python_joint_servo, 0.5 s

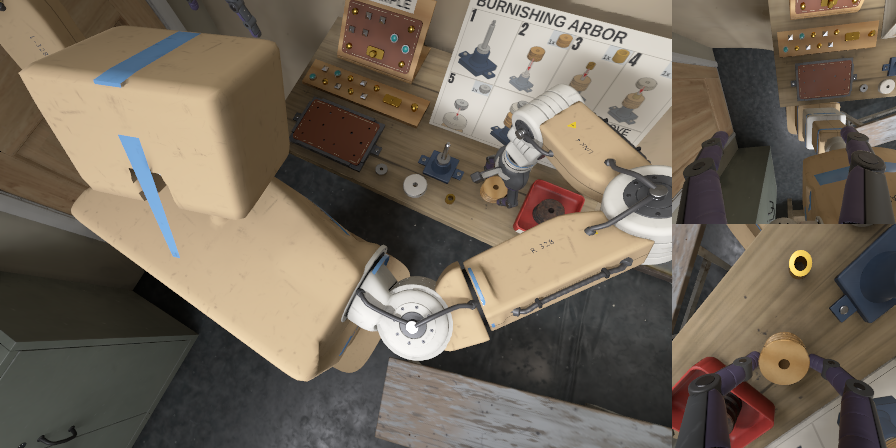R joints 109 39 -121 103 -68 9 104, 396 -310 29, 0 0 -100, 68 74 0, 50, tips 0 -33 146, 0 33 146. L joints 167 22 -132 100 -84 65 -126, 309 268 359, 0 0 -100, 0 -100 0, 126, tips 0 75 146, 0 -74 147. Torso joints 482. Base. Camera -3 -258 848, 16 26 -95, 53 -84 -14
right.servo_j([1.909, 0.688, -2.119, 1.790, -1.179, 0.162, 1.810])
right.gripper.move(0.050)
right.move_thumb(0.000, -0.033, 0.146)
right.move_index(0.000, 0.033, 0.146)
left.servo_j([2.921, 0.389, -2.302, 1.746, -1.459, 1.126, -2.199])
left.gripper.move(0.126)
left.move_thumb(0.000, 0.075, 0.146)
left.move_index(0.000, -0.074, 0.147)
torso.move(0.482)
base.move(0.000, 0.000, 0.000)

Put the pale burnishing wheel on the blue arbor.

right.servo_j([2.037, 0.694, -2.084, 1.819, -1.269, 0.271, 1.764])
right.gripper.move(0.034)
right.move_thumb(0.000, -0.015, 0.142)
right.move_index(0.000, 0.007, 0.140)
left.servo_j([2.923, 0.387, -2.304, 1.743, -1.460, 1.129, -2.203])
